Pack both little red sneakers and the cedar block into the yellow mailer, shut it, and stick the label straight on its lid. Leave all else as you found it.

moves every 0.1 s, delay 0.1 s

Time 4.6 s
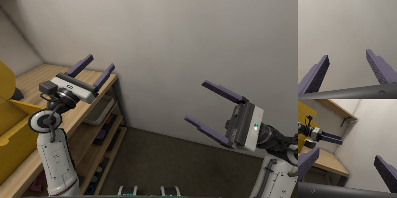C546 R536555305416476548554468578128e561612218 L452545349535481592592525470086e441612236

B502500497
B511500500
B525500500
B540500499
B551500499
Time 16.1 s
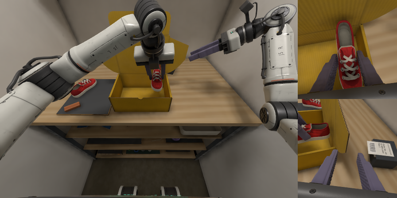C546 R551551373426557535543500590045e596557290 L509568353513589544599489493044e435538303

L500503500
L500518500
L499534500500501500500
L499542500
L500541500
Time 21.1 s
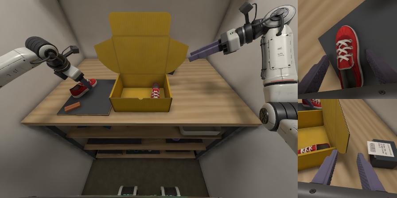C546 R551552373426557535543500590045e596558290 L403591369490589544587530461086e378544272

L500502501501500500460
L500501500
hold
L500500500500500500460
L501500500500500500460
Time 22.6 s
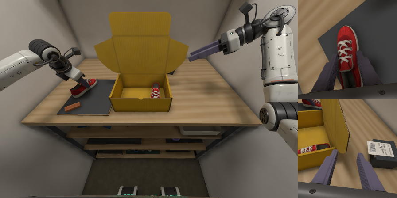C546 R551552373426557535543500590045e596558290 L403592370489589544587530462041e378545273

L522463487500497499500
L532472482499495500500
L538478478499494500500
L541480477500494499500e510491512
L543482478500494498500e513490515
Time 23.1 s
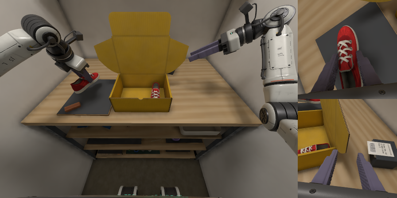C546 R551552373426557535543500590045e596558290 L419575361487589544590529468041e381540277

L544484480499494498500
L545486484499494499500
Re500499500 L546487487500494499500e525481522
L547490491500494499500e526471519
L548491495499494498500e530467518
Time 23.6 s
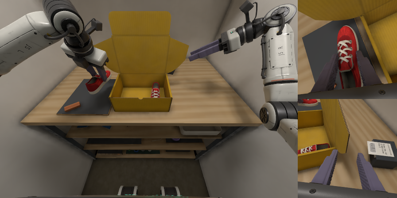C546 R551551373426558535543500590045e596558290 L443567352484589542594527479041e391533287

L549494499499494498500e535468517
L550495502500494498500e541474517
L551496504500494498500e546478516
L548498505500494499500e545484513
L529499504
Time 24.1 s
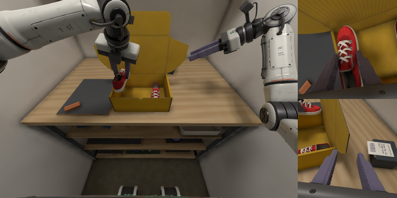C546 R551551373426558535543500590045e596558290 L470564352481590538597524491041e413517297

L510499502
hold
L499500500500500499500
L499503500
L499518499
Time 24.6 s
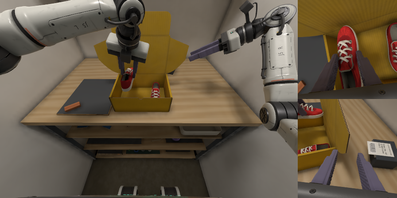C546 R551551373426557535543500590045e596558290 L476564353481590538597523492041e420515299

L499534499
L499541499
L500541500
L500537500
L500531500
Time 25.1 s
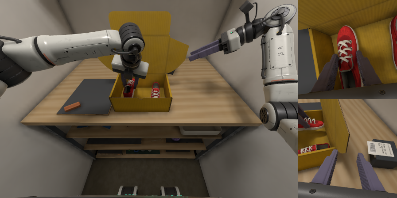C546 R551551373426557535543500590045e596558290 L475583353481590538597524493041e418524300

L500524499
L500518500500500500520
L500510500
hold
hold
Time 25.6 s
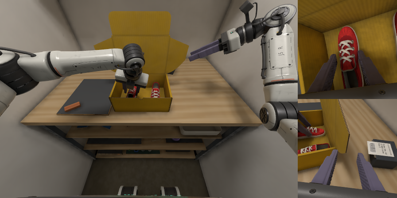C546 R551551373426557535543500590045e596558290 L475593353481590538597524492060e418530300

hold
hold
L504481492
L506462484
L503457483500498500500
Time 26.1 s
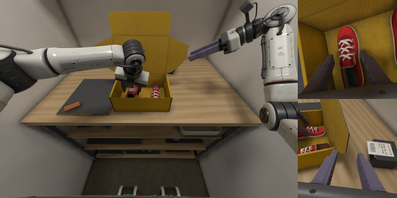C546 R551551373426557535543500590045e596558290 L476587350481590538597523492061e418528300

L496464487500497499500
L487472492500496499500
L479479497499494499500
L470486501499492498500
L461493506499491497500
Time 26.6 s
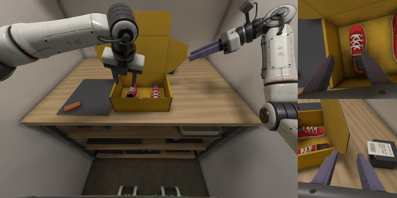C546 R551551373426557535543500590045e596558290 L470571346480591537598521500061e414520298

L455498508499490497500
L452501508500489497503
L452502505500488497500
L453504501499488497508e470504481
L454506496499488497500e471503479
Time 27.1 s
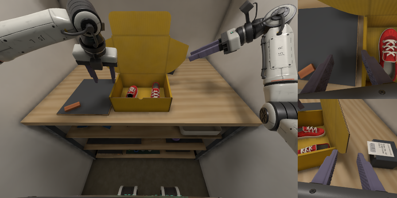C546 R551551373426557535543500590045e596558290 L445570349479593532597515520069e398522290

L456506491500489497508
L457507485499489497500
L458509481499488497509
L460511476499488497500
L461512472499489497510
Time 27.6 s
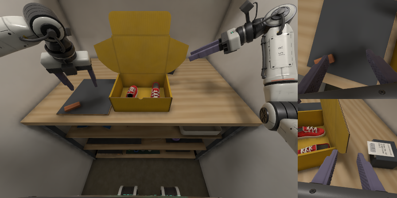C546 R551551373426557535543500591045e596557290 L421575341479594526591509541086e382525277

L461512469499488496500
L464512470499489497500
L478507482499493499500
L493502494
hold
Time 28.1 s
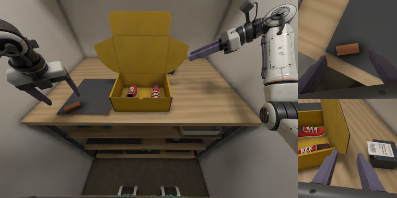C546 R551551373426557535543500590045e596557290 L405580328480595522583505555096e370530259

L500500501500500500500
hold
L500503501
L498515503500501500500
L495528505
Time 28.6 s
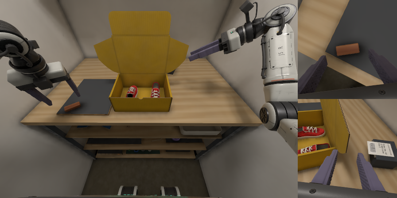C546 R551551373426557535543500590045e596557290 L405581329480595522583505555096e369530259

L494532505
L494528506
L495522505
L497518504500500500460e501502500
L498511503500500500460e500499500
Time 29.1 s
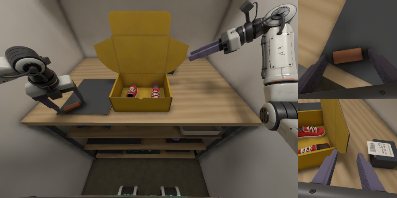C546 R551551373426557535543500590045e596557290 L402596331480596522583505555096e369534258

L499504501500500500460
L500501500
hold
L500500500500500500460
L500500500500500500460
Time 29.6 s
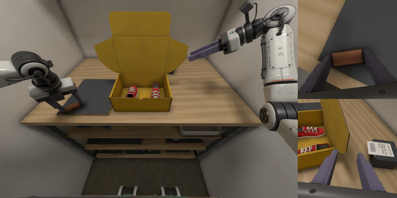C546 R551552373426557535543500590045e596558290 L401598332480596521583505555070e369534258

L500499500500500500490
L500500500500500500490
L500500500500500500490
L500500500
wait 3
L504481504500503500500
L508463509500506500500
L514464515500510500500
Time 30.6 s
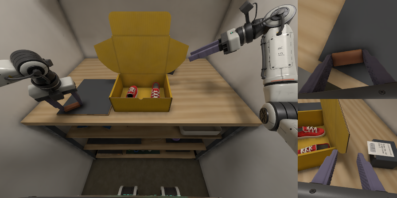C546 R551552373426557535543500590045e596558290 L402595333480596522584505553069e369534259

L520474522500515500500
L524480527500518500500
L525481529500519500500
L526482529501519500500
L526482528501519500500
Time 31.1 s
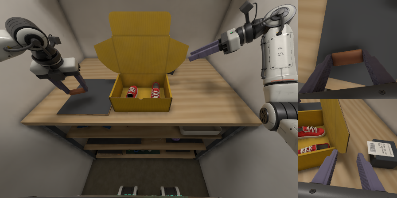C546 R551552373426557535543500590045e596558290 L413580345487596526596505528069e376529269

L526482527501519500500
L527483525500519500500e518489518
L528486521500519500500
L530487517501519500500
L532490512501519500500
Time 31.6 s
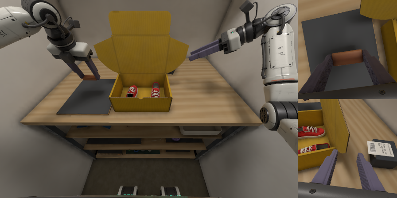C546 R551551373426558535543500590045e596557290 L427570359497596529600505492069e386524281

L534493507500519499500
L536496501500519499500
L538498496500519500500
L539500491501519500500
L540501488500519499500
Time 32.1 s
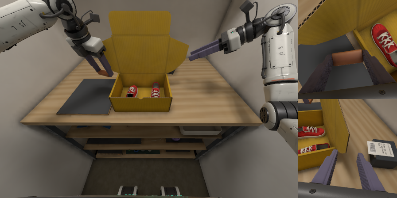C546 R551551373426558535543500590045e596557290 L447567361508596528590505457069e394523288

L541502487500519499500
L541503487500519500500
L541503486500520500500
L541502486500520500500
L540502486500519499500
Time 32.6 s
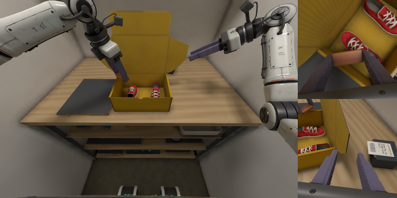C546 R551551373426557535543500590045e596557290 L469568354518596524568505427069e401524292

L540502486499519499500
L540503486500519500500
L538503487500517500500
L524501492500511500500
hold
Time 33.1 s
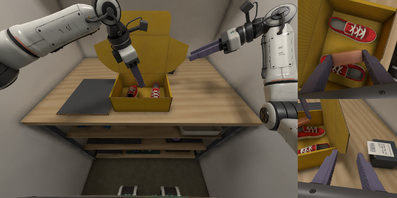C546 R551551373426557535543500590045e596557290 L491569347525596516538505408069e412525298

L499500500
L499500500
L500503500
L499518501
L498535501
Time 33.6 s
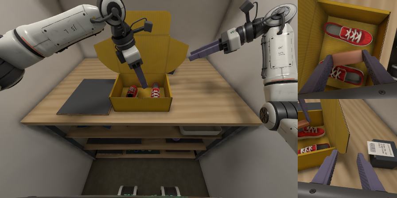C546 R551551373426557535543500590045e596557290 L493569346525596515535505407069e414525298

L499542500
L500542500e495517499
L500537500
L500532500
L500525500
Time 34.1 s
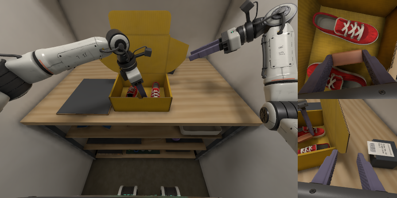C546 R551551373426557535543500590045e596557290 L492590346525596515535505407069e411534298

L500519500500500500513
L500510500
L500503500
hold
hold
